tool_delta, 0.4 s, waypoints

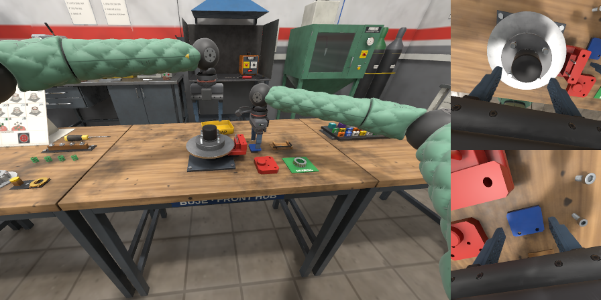R 139 366 662, 0 100 0, -9 0 100, 72. L -64 225 596, 0 100 0, 100 0 4, 76. Base. Head -6 31. Camera 409, 0 53 85, 100 0 0

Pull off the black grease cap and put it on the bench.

R500500500 L501501561499501500500 B500500500
